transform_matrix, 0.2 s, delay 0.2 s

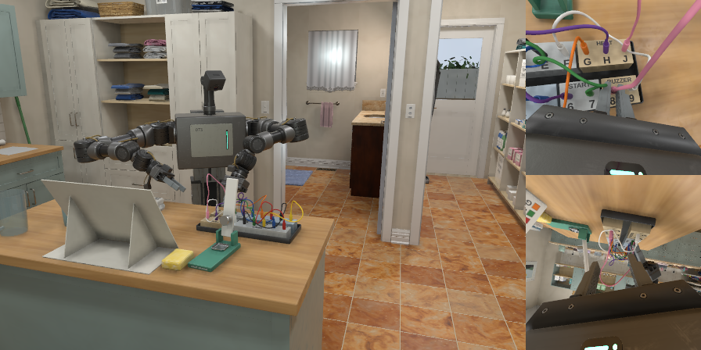R 570 -179 149, 55 69 -47, -83 42 -37, 50. L 614 6 78, 39 -47 -80, -78 -62 -1, 11. Base. Camera 2258 -195 631, -95 20 -25, 21 98 0
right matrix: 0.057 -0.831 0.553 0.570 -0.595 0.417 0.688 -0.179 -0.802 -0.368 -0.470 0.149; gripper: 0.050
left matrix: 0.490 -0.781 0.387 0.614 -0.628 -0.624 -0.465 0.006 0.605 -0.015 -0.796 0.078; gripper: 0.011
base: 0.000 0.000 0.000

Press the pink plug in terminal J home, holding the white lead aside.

right matrix: 0.057 -0.831 0.553 0.570 -0.595 0.417 0.688 -0.180 -0.802 -0.368 -0.471 0.149
left matrix: 0.490 -0.781 0.386 0.615 -0.628 -0.624 -0.465 0.004 0.604 -0.015 -0.796 0.073; gripper: 0.000
